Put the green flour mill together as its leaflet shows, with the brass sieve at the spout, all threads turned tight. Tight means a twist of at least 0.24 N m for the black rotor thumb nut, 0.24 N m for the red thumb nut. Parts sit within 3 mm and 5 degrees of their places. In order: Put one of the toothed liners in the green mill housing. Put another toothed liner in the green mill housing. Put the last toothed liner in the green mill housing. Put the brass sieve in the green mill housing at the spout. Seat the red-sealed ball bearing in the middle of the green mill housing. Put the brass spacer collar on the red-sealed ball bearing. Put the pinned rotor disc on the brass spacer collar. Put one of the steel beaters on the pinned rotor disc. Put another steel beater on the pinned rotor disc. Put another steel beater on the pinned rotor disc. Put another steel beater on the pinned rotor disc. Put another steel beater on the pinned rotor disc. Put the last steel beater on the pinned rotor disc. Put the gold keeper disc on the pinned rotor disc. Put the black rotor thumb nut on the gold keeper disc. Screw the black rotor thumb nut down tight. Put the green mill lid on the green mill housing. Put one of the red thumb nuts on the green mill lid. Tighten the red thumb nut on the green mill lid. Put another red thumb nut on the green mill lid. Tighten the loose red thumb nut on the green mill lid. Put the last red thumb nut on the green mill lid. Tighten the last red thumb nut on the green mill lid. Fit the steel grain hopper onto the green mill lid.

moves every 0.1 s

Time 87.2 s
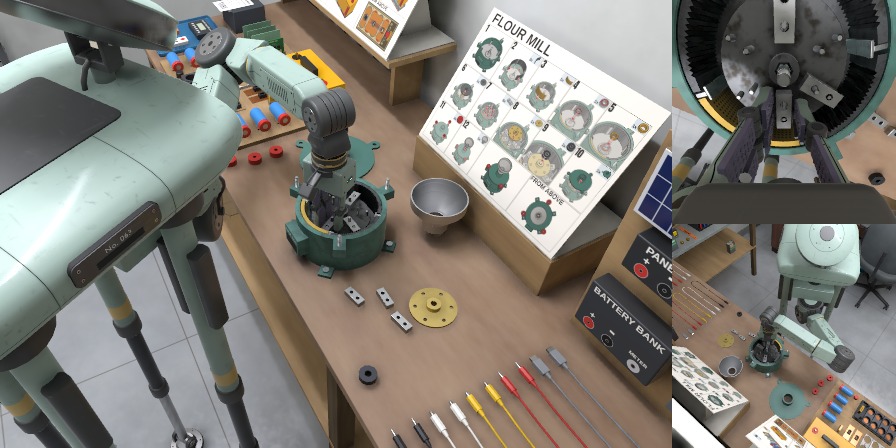C546 R495690441500600500585500447022e441643511

R500482500
R501472499
R503466497500499500508
R508473489500494500500
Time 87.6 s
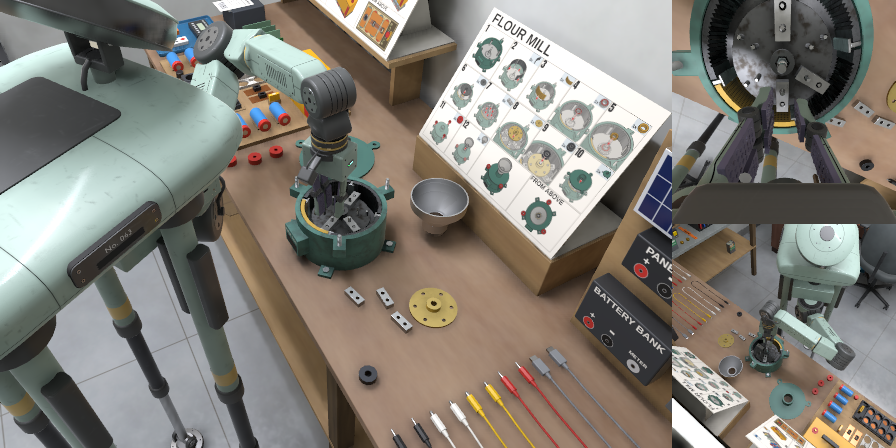C546 R496679440500600500585500447023e441638510

R515484480500488501500
R526490468500478501500e537473480
R534493459500470500500e557486478
R537504455500466499500e569503477
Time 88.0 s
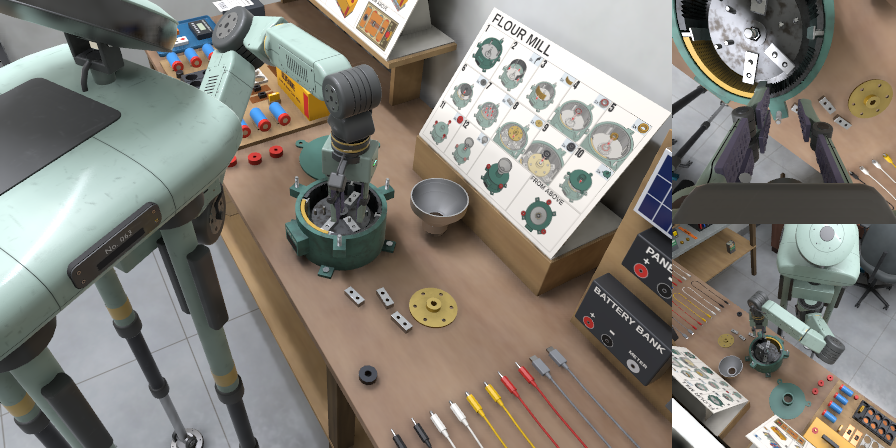C546 R506674427499600500597501475030e457628502

R536518455500464499500e567511476
R530536463499463499500e553518481
R522547473499464499500e539523488
R513545484499472499500e527526494
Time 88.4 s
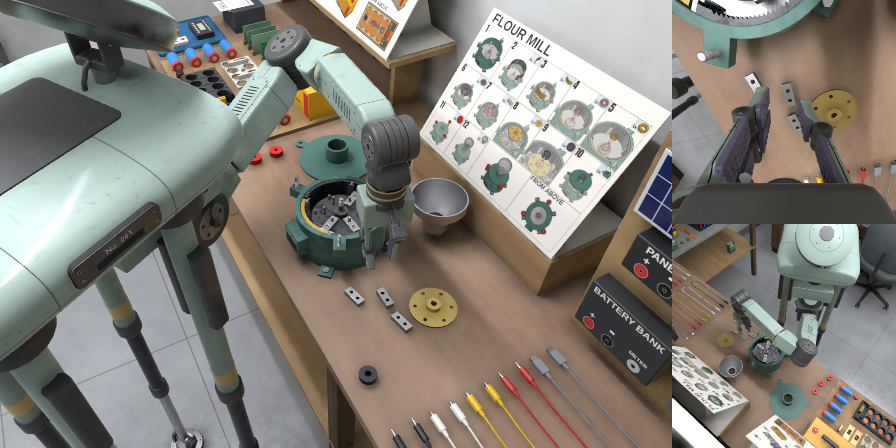C546 R519687412499600501596500527030e481635493

R508537489499481499500e517520497
R504528494499491499500
R501521498
R500511499
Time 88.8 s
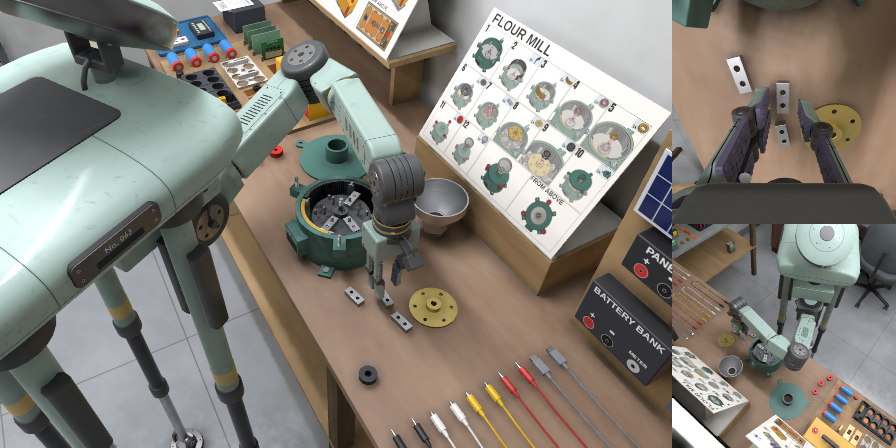C546 R521700409500600500590500544030e486641492

hold
R500500500
hold
R500501500
R500507500
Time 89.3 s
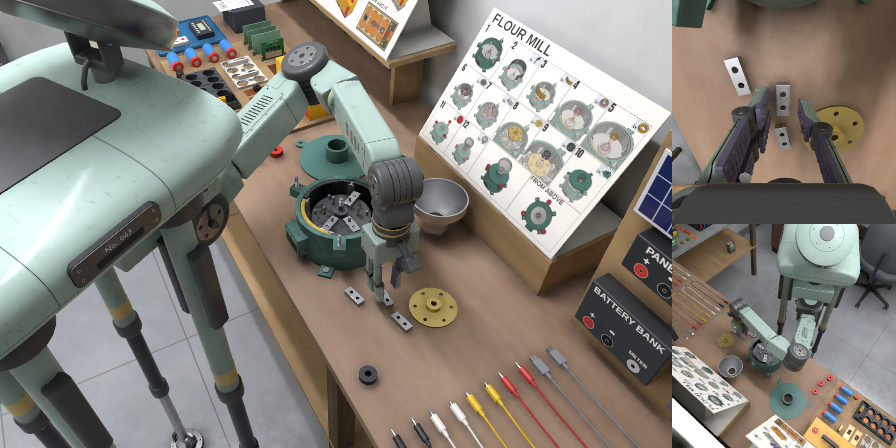C546 R521701409500600500590500543030e486641492

R499513499
R499516499
R499515500501500500470
R500509500
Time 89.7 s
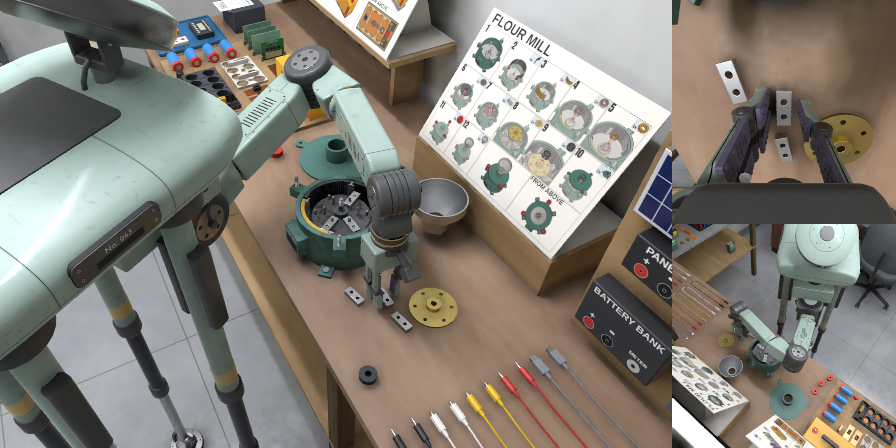C546 R520707408500600500590500543029e487644492

R500503500
hold
hold
hold
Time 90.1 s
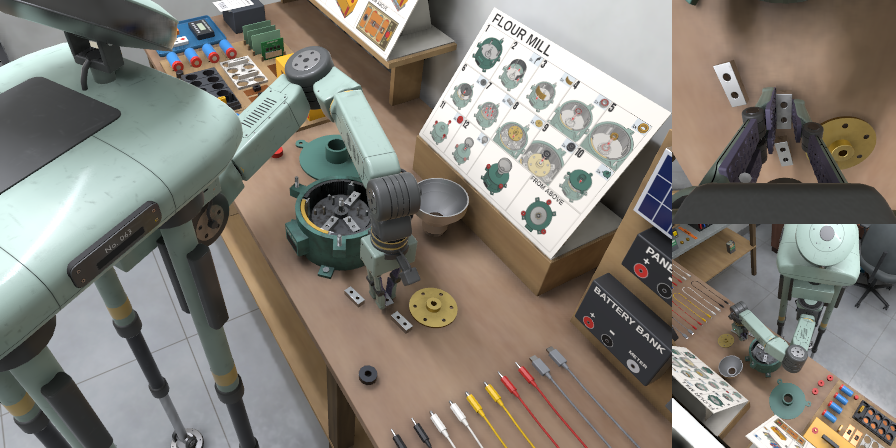C546 R520707408500600501590500543016e487644492

R500498500
R500492500
R499483502
R495469510
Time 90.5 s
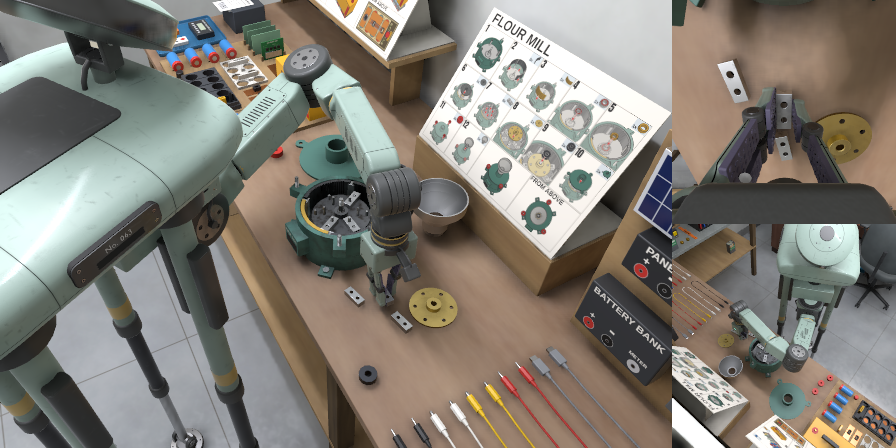C546 R520704409500600500590500543016e486642492

R491457519
R486452528
R483453534500499501500
R481454538500498501500e462495518
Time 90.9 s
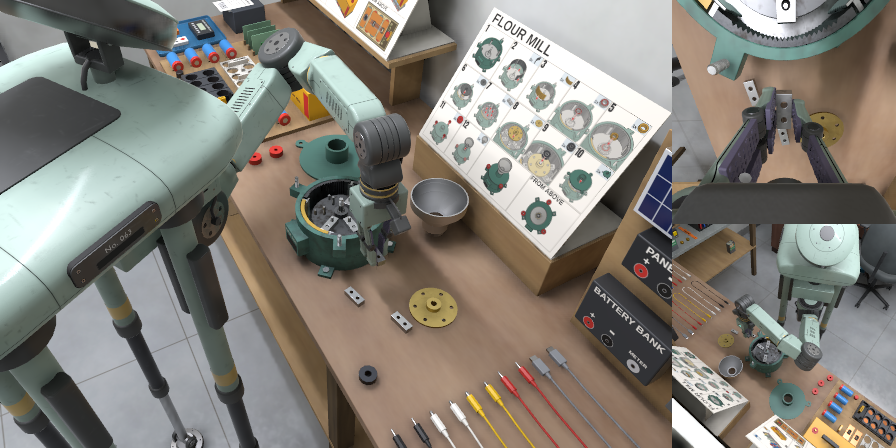C546 R515685420501600500590499544016e473637499

R479457540e462499517
R477469545501499501500e457505519
R475483551501499501500e443501518
R473500554e433504517
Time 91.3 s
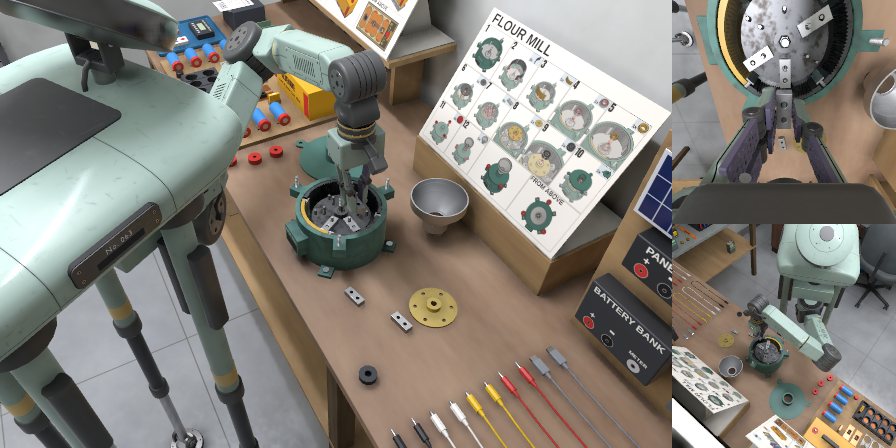C546 R505671439501600500589499546016e453638507

R473514552501499501500e429505512
R477522544e436504505
R482524534500499501500e450507502
R491522518500499500500
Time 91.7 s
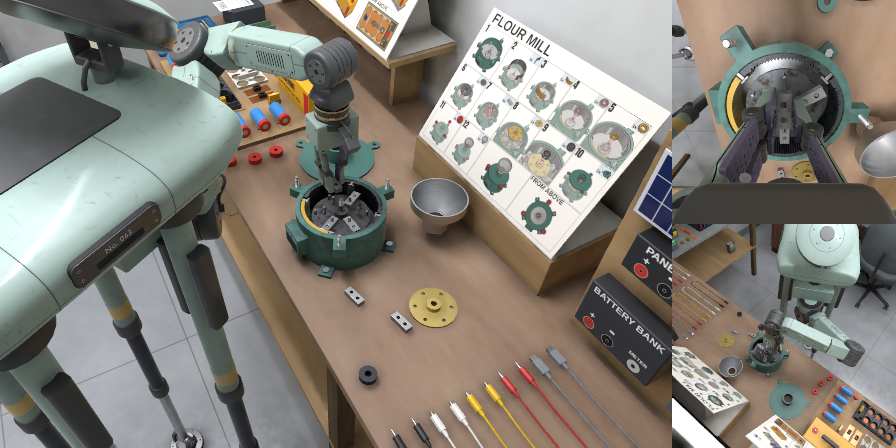C546 R496678457500600500588500547016e426641511

R497519507
R500511501
hold
hold
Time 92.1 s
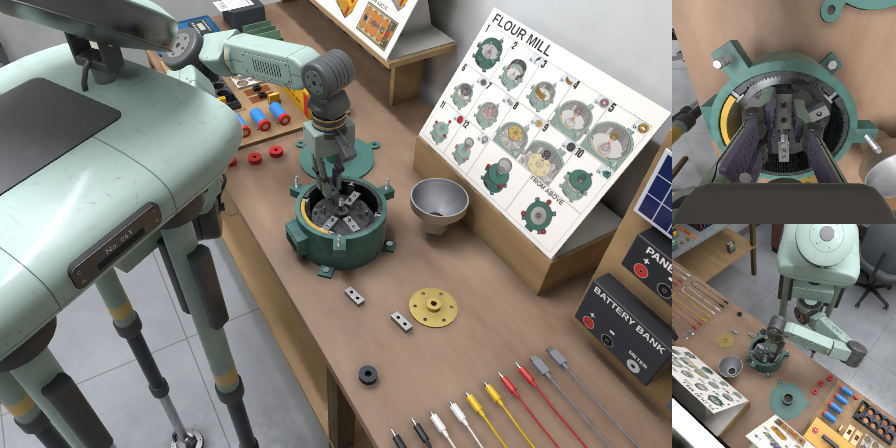C546 R495684459500600500588500547016e424643511

hold
R500501500
R500503500
R500506500
R500508500
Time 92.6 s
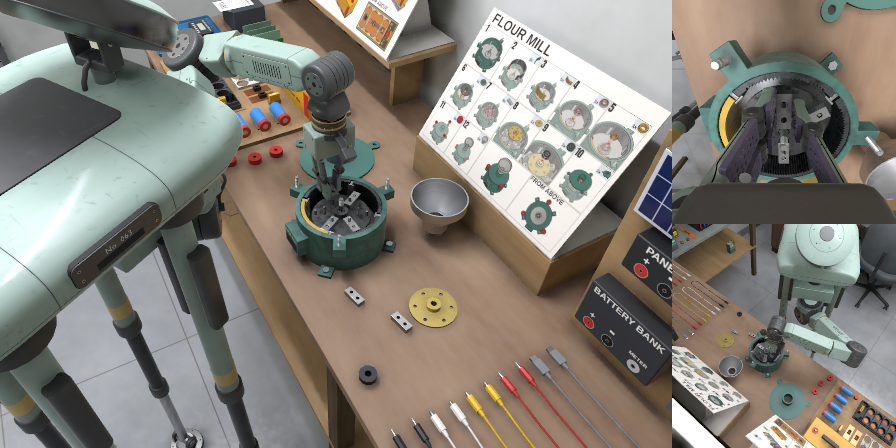C546 R495685459500600500588500547016e424644512

R500508500
R500507500
R500504500
R500502500
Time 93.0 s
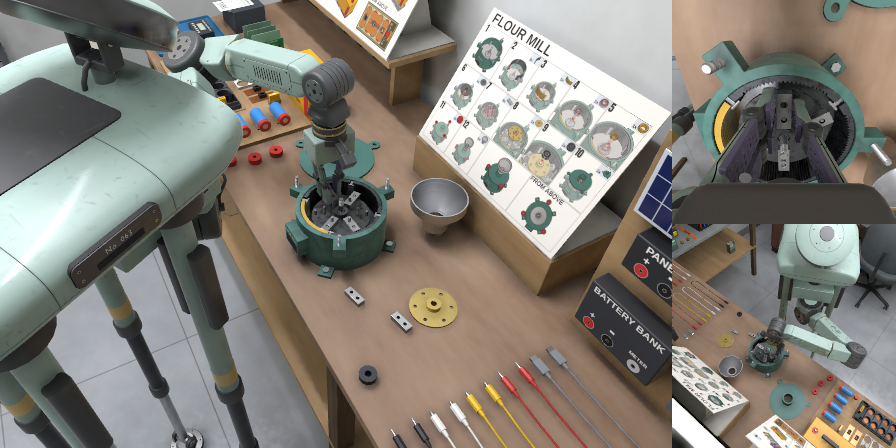C546 R495688459500600500588500547016e424645512

hold
hold
R500503500
R500507500500500500510
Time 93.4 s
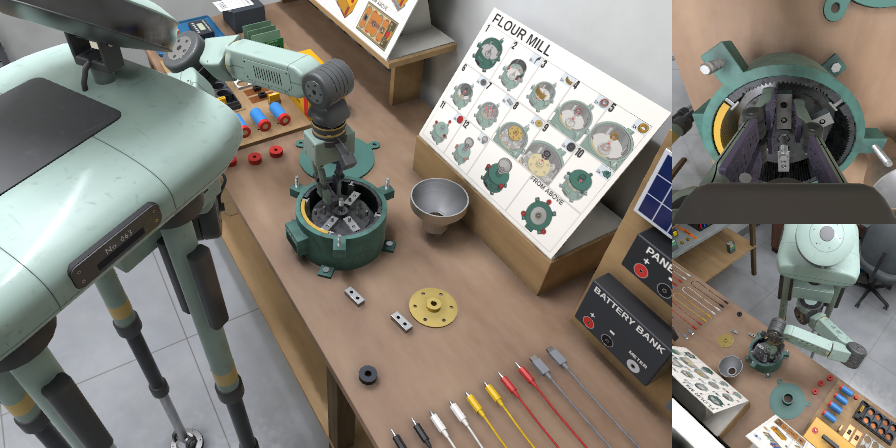C546 R495689459500600500588500547016e424646512

R500506500500500500506
hold
hold
R500499500
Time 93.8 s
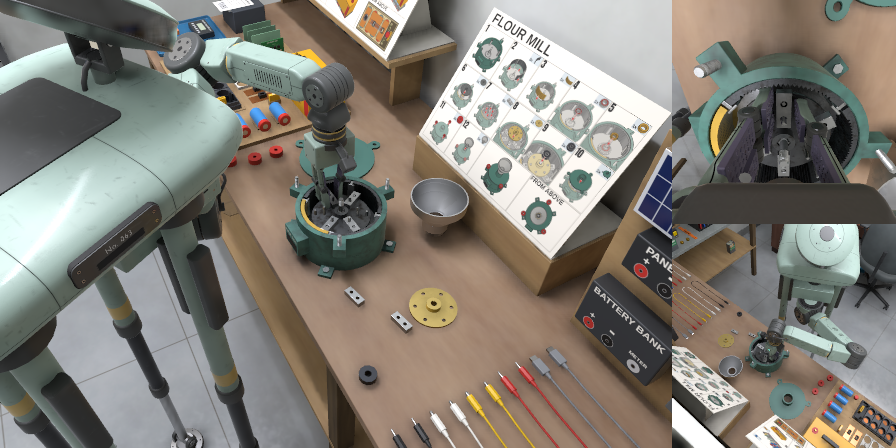C546 R495690459500600500588500547022e424646512

R500493500
R500484500
R500472498
R501463494500499500508
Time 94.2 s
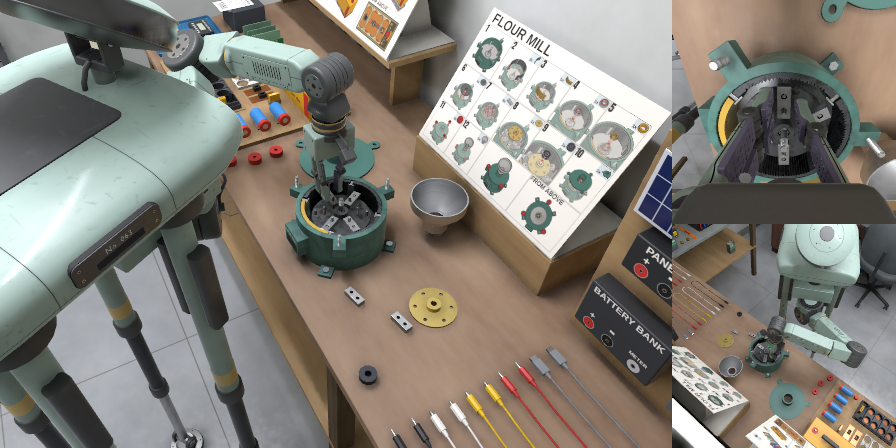C546 R495683459500600500588500547022e424643511

R505467480500498500500
R509475464500497500500
R512484450500496501500
R512491444500496501500e551476486
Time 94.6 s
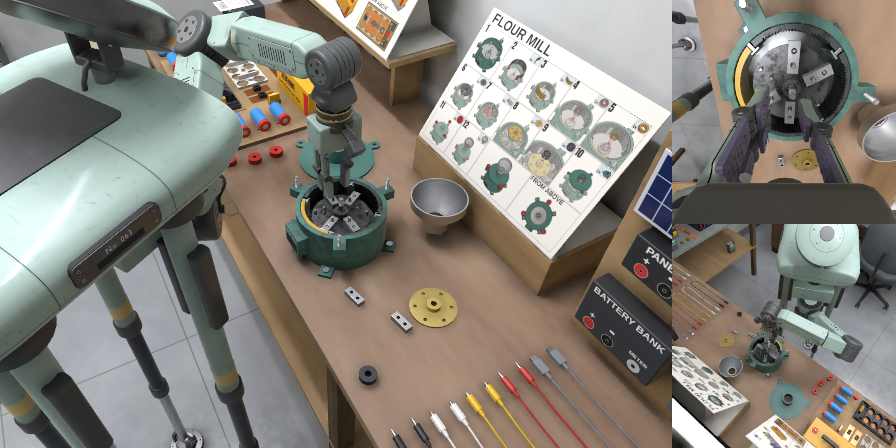C546 R498672445500600500586500551030e435630506

R513496442500495500500e564493489
R513500442499495500500e572504486
R513507442499495500500e573508481
R512516447499494500500e568514478
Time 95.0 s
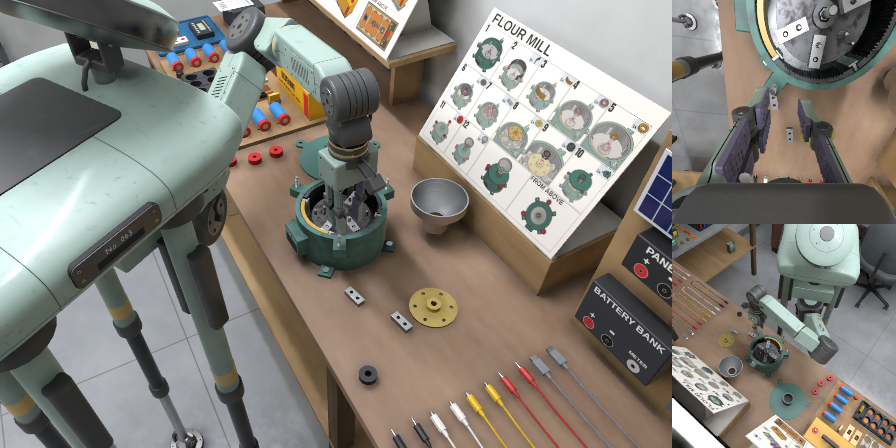C546 R504672420500600501582500557030e464628499

R509533462499494499500e551522485
R505548479499495499500e528522494
R501553491499495500500e513518501
R500546497499496500500e506516504
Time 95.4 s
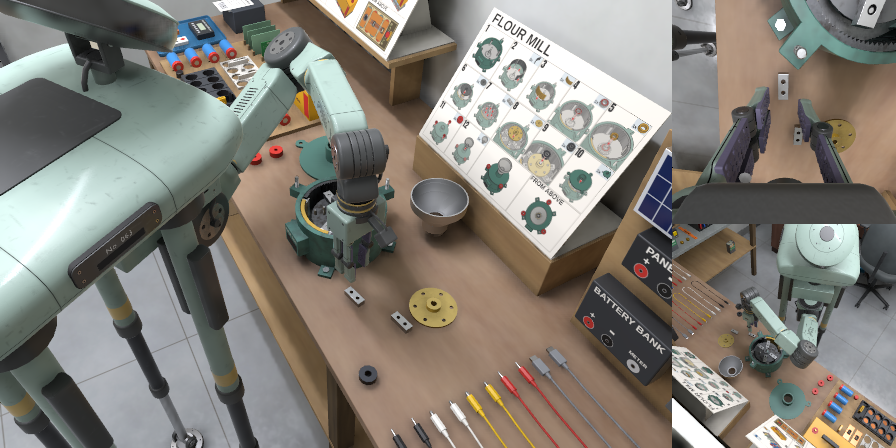C546 R506687410500600501578500563030e479636495

R500535500
R500522501
R500511501
hold
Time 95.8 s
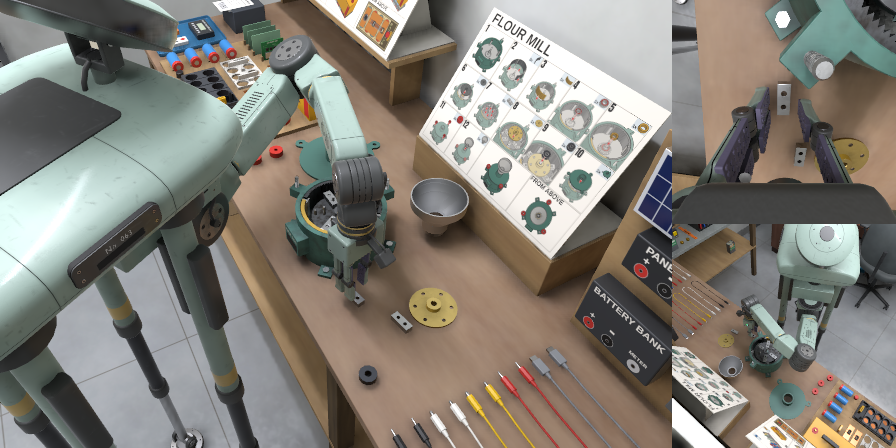C546 R506700409500600500576500565030e480640496

hold
hold
R499506500500501500500
R499513499500502499500
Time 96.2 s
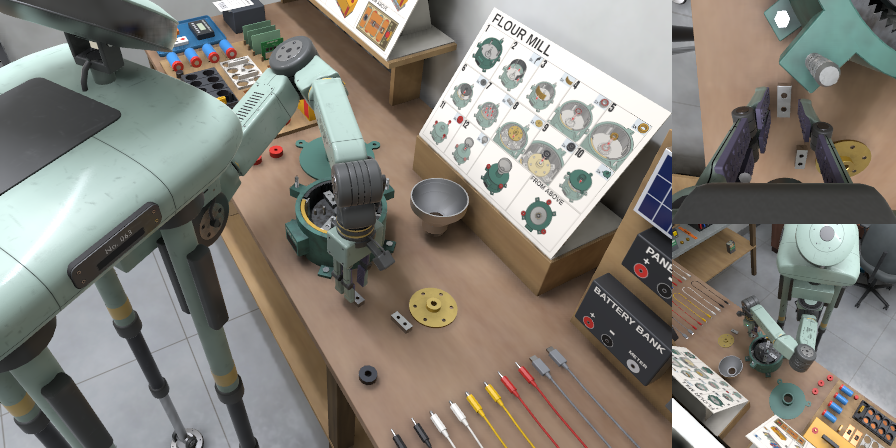C546 R506702409500600500577500564030e480640496

R499516499
R500515500500501500470
R500509500
R500504500
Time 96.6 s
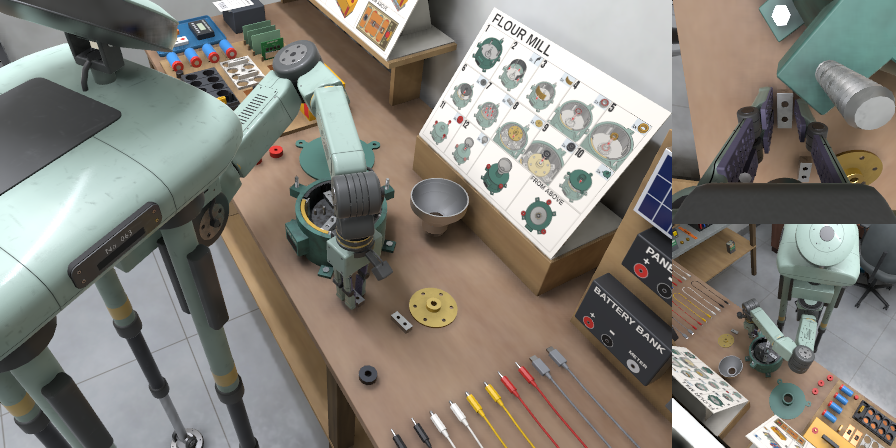C546 R506707409500600500578500563019e481643496

hold
hold
hold
R500499500
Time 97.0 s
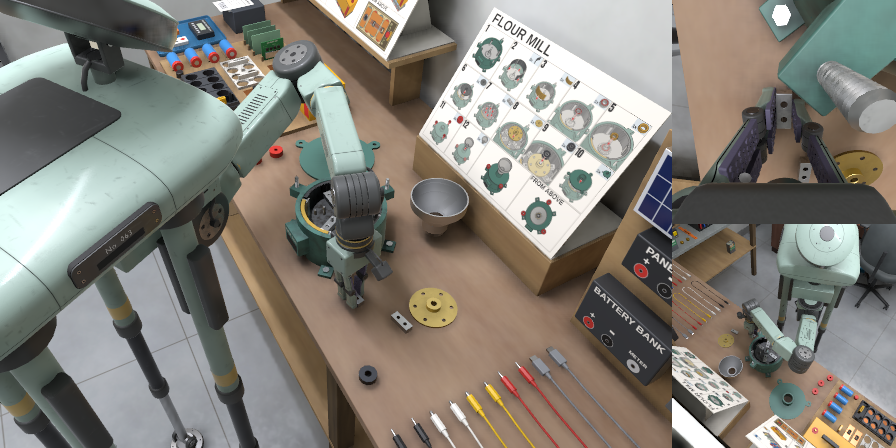C546 R506707409500600500578500563016e481643496

R500492500
R500484501
R499476502500499500500
R499469502500496500500
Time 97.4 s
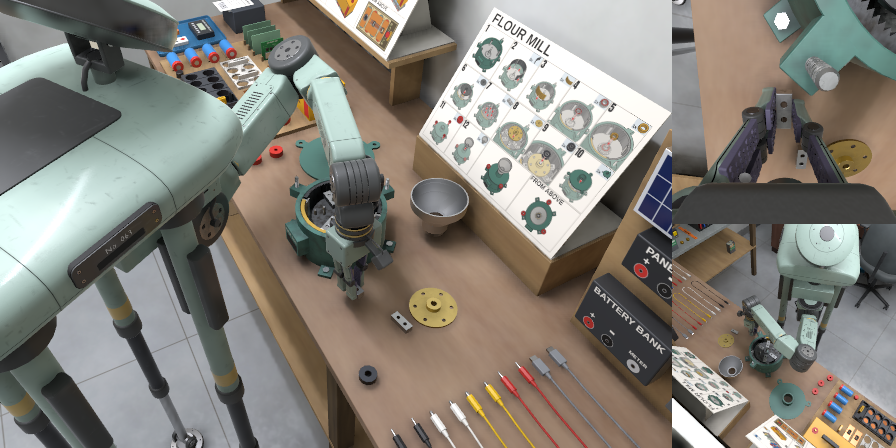C546 R505699410500600500577500564016e480640496

R498460505500490500500
R497451508500485500500
R495445511500481501500e482481501
R493445515500478501500e486491503
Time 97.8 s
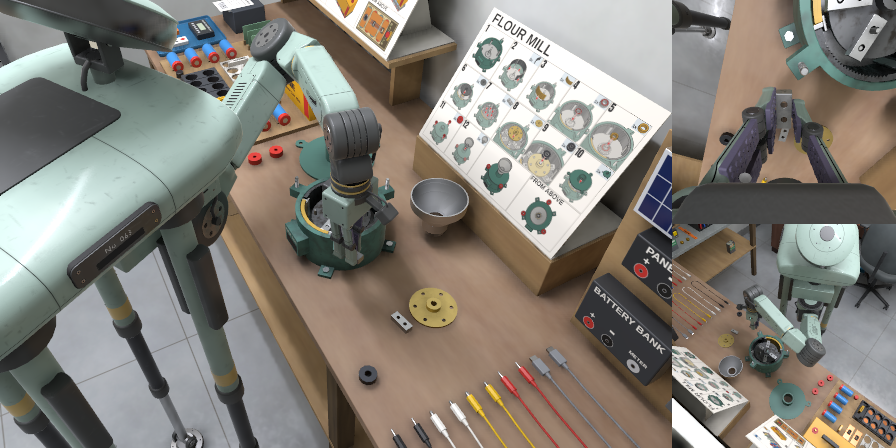C546 R504678413501600499560500580016e472632497

R489455528500477501500e474496511
R483467542501477501500e457499519
R478485552501477501500e439502523
R477502554501478501500e434511523
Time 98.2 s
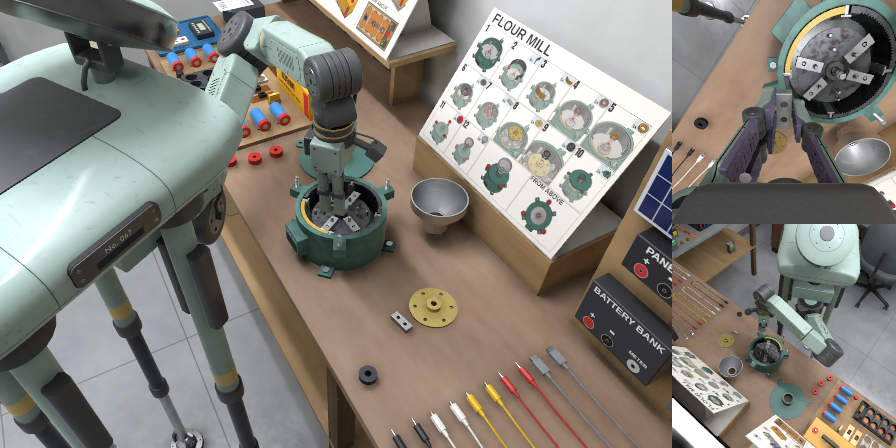C546 R496667432500600500530500596016e455632504

R479517551500479501500
R482526543500481500500
R487529531501485500500e455515507
R491527520501491500500e468510503
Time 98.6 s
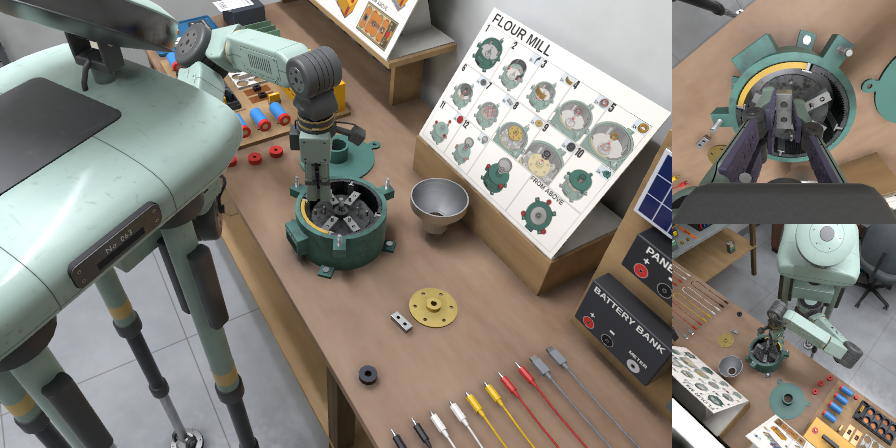C546 R489677448500600500505500600016e431641511

R496522509501496500500
R499519503
R500511501
R500503500
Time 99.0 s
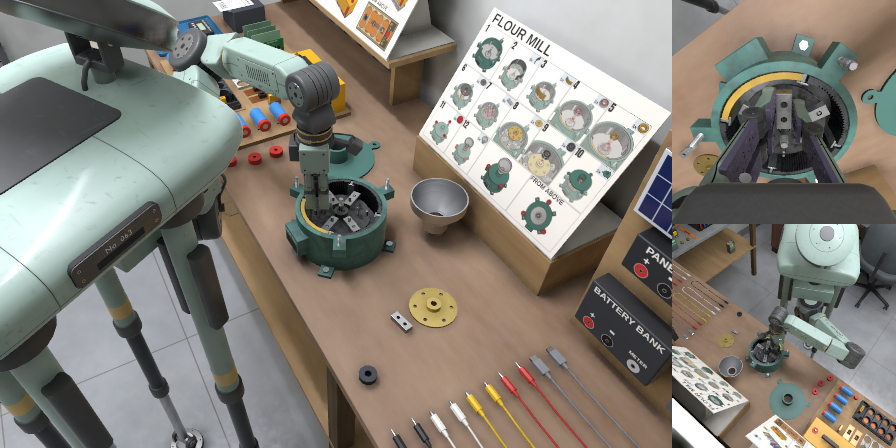C546 R489684449500600500503500600016e427644512

hold
hold
R500501500500500501500
R500504500
R500506500
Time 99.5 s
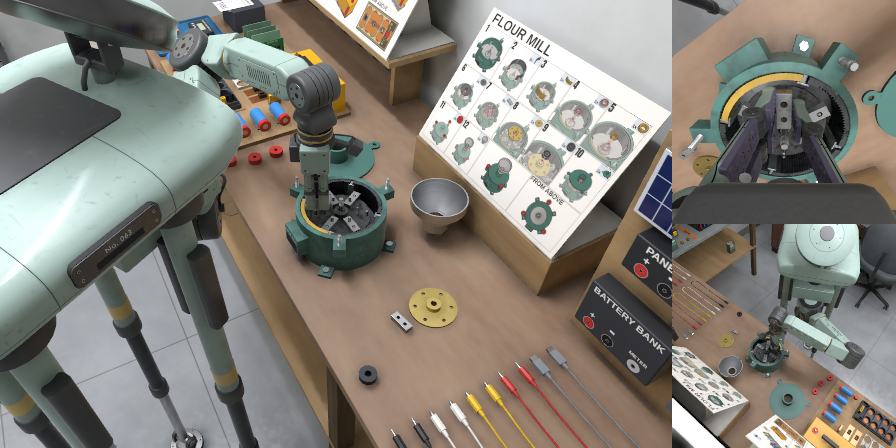C546 R489685449499600500503500600016e427644512

R500507500
R500508500
R500508500
R500505500
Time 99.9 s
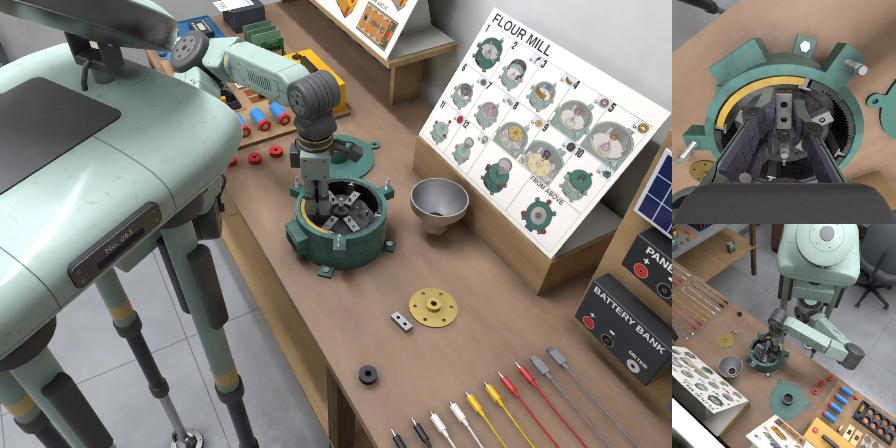C546 R489688449500600500503500600016e427645512

hold
hold
R500503500
R500507500500500500510
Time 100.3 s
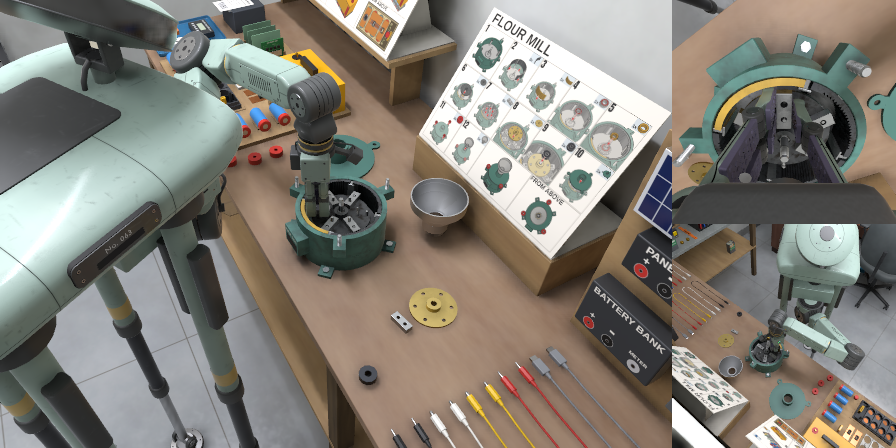C546 R489689449500600500503500600016e427646512

R500506500500500500506
hold
hold
R500499500
R500491500
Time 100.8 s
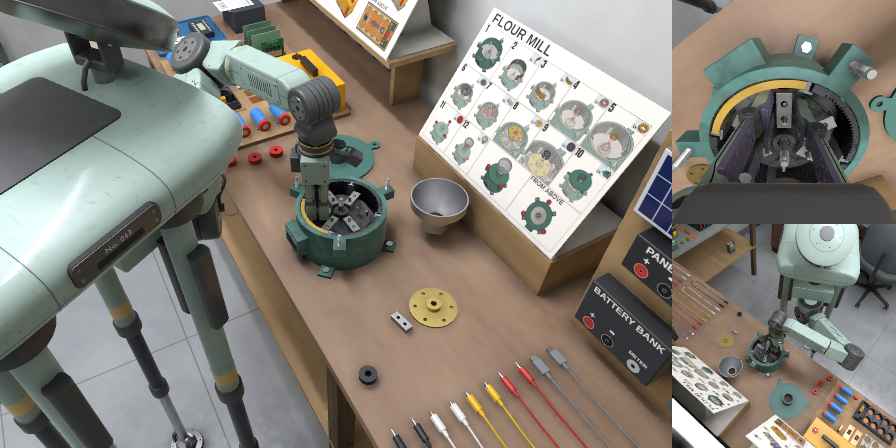C546 R489690449500600500503500600022e427646513

R500482500
R501471498
R503466495500501500500
R509473486500505500500
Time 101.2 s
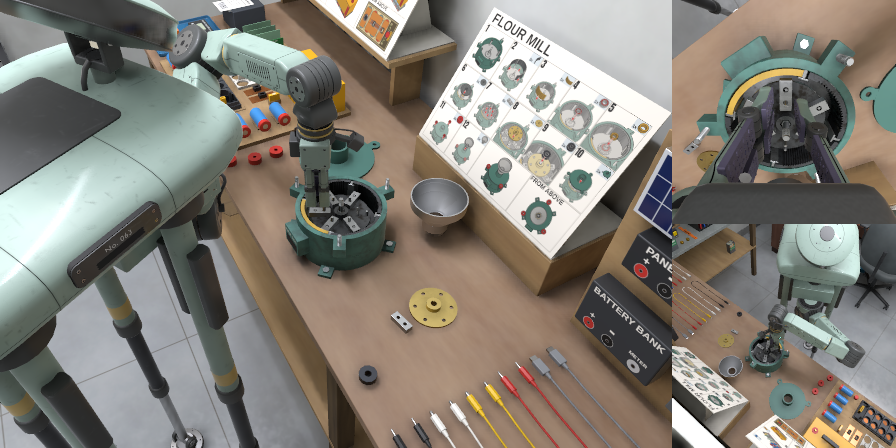C546 R489679448500600500504500600022e428641511

R518484475500510500500
R528490462500517501500e557483490
R534493452500522501500
R536500448500523500500
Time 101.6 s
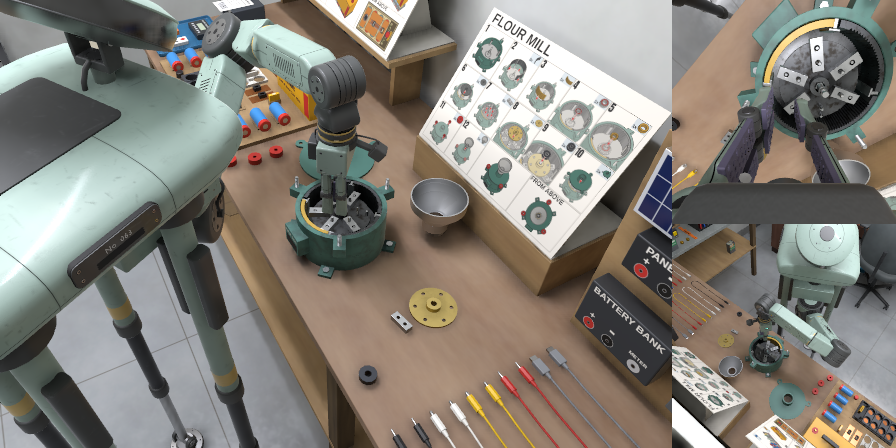C546 R500673433499600501526500596022e451632505

R536509447499523499500
R536520449499523499500
R534528453499523499500e564519473
R532534455499525499500e565534473
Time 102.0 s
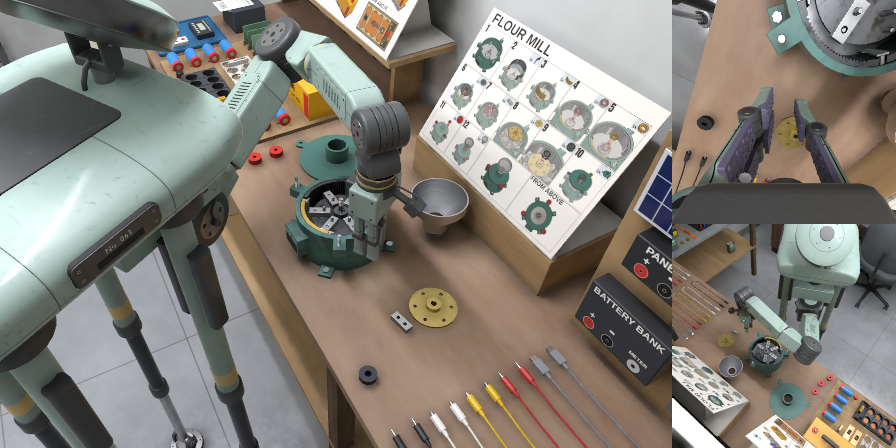C546 R515681412499600501557500582022e479632493

R530538457499524499500e555533472
R525536464499520499500
R519530473499514498500
R511524485499508498500
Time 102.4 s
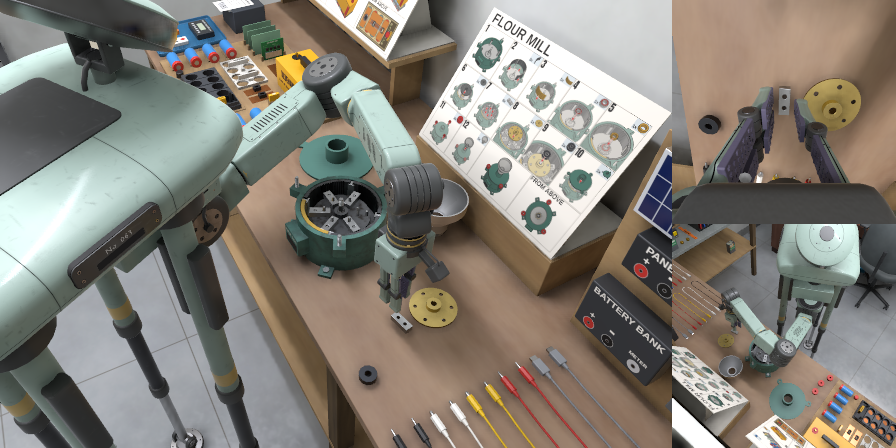C546 R526695396499600501578500562022e498643481

R505520494
R501512499
hold
hold
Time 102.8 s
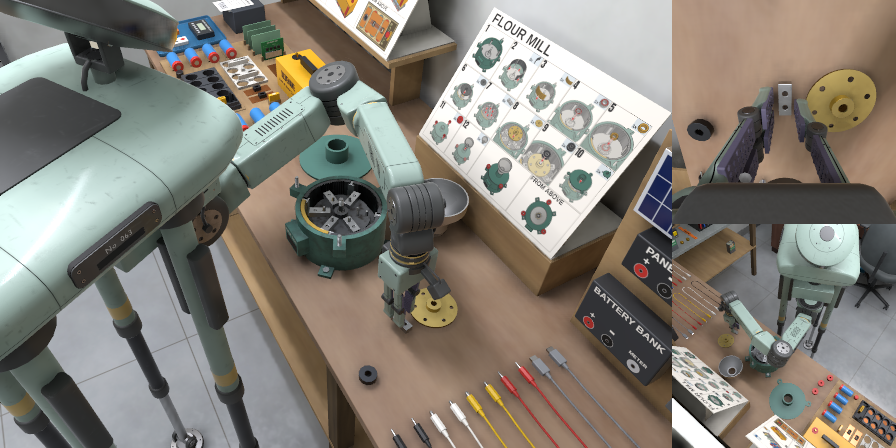C546 R527700394500600500580500560022e499645480

hold
R500507501500499500500
R501513501500498501500
R501517501
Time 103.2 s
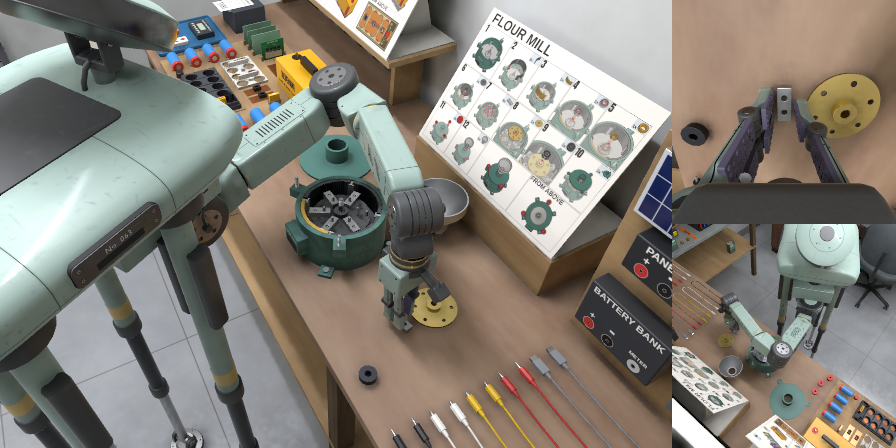C546 R527704395499600500579500561022e499646481

R500516500500499500478
R499509500
R500503500
hold
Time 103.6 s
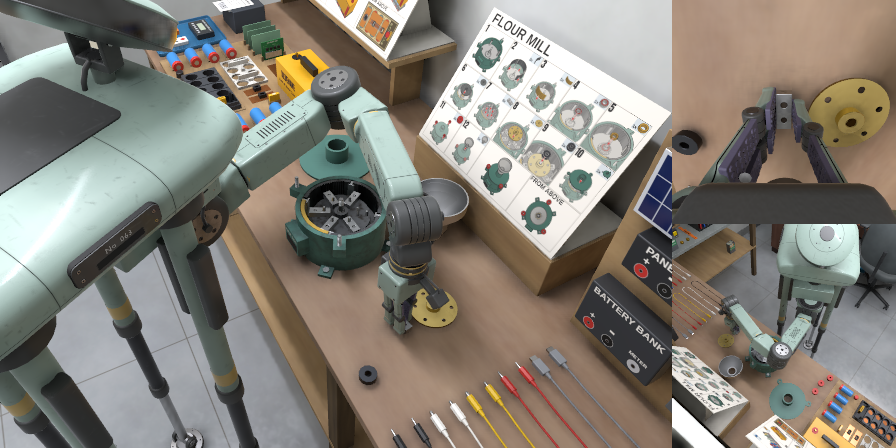C546 R527707395500600500579500562016e500648481

hold
hold
R500499500
R500493500
R500485501500501500500
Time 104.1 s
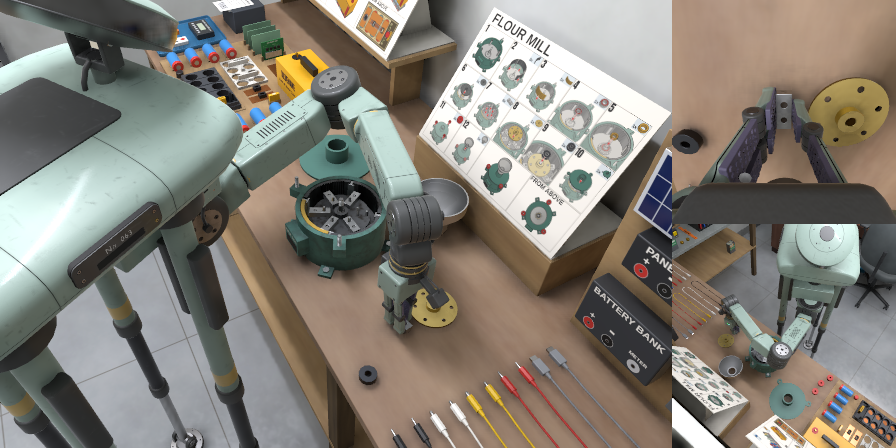C546 R527706395500600500579500562016e500647481

R499481503500502500500
R498479506500504500500
R497479512500513500500
R495479518500524500500
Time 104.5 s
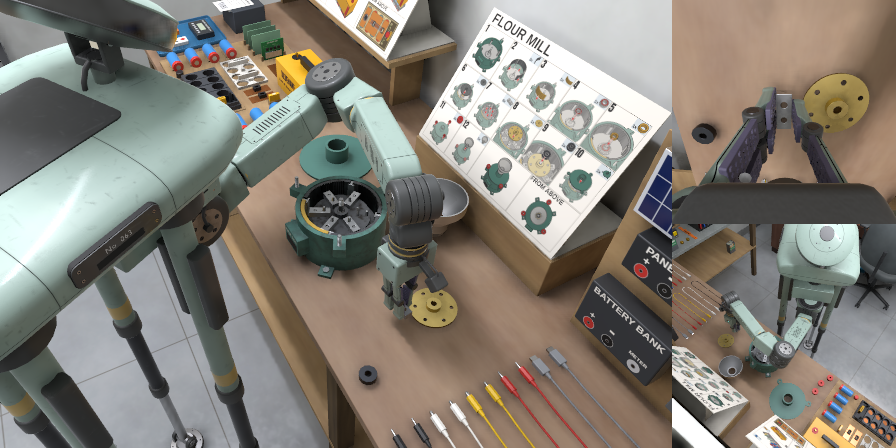C546 R526698398500600500584500554016e497645483

R493478524500535500500e488510517
R492477528501542500500e482502519
R492477530501545500500e478495518
R491476530501546500500e473488518
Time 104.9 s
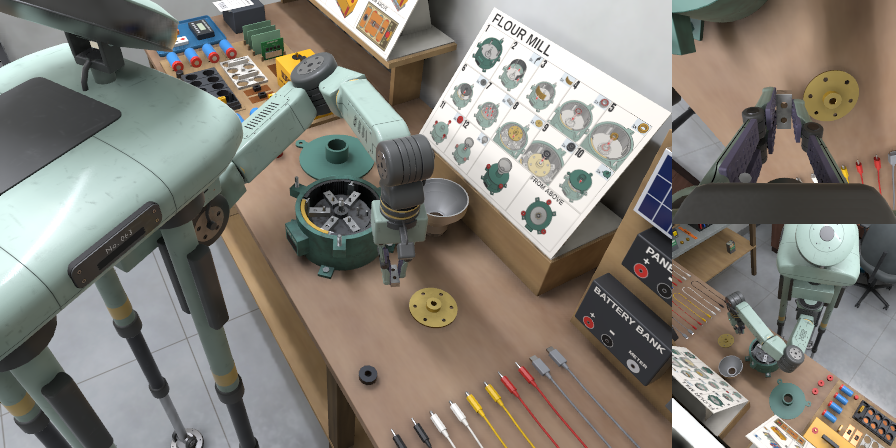C546 R523688409501600500600499498016e489646491

R490478533501545501500e467484520
R489480537501546501500e466491521
R489484540500545500500e465498521
R489489541500545500500e460496520
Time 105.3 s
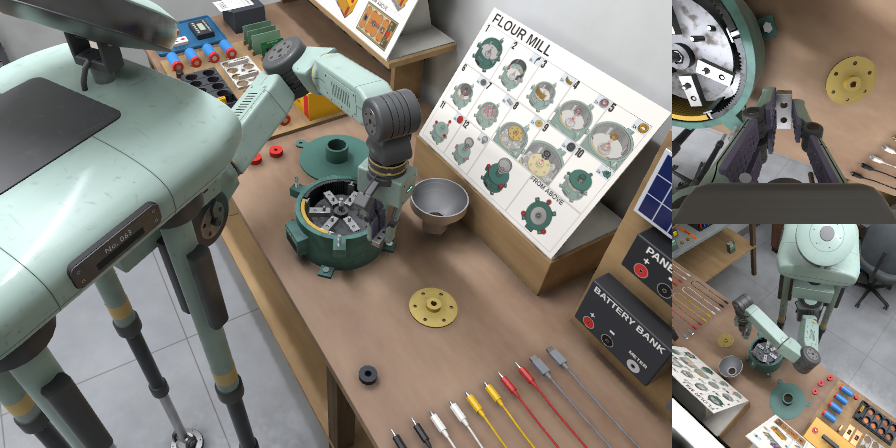C546 R519679424500600500577499436016e475642500

R488493540501546500500e457493518
R489497537501545500500e461496514
R490500534501542500500e464499512
R491502532501537501500e466497509
